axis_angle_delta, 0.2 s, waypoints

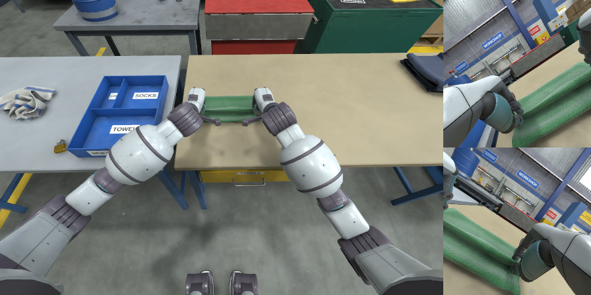R 742 -153 863, 41 0 -91, 91 1 41, 0, tips 22 46 153, 30 67 154, 6 64 154. L 738 91 865, 41 0 -91, -91 -1 -41, 0, tips 22 -47 154, 31 -67 156, 6 -66 154. Base. Head 0 58. Camera 179 0 1439, 53 0 -85, 0 -100 0

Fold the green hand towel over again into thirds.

right position: -0.4 0.0 0.1; rotation: 0.00 1.00 0.00 4.7; gripper: 4.6; thumb: -0.1 -2.0 0.0; index: 0.0 2.4 0.1; middle: 0.0 2.6 0.1
left position: -0.5 0.0 0.0; rotation: 0.00 1.00 0.00 4.5; gripper: 4.5; thumb: 0.0 2.1 0.0; index: -0.2 -2.4 -0.1; middle: 0.0 -2.4 0.1
base: 0.0 0.0 0.0
head: 0.1 0.0
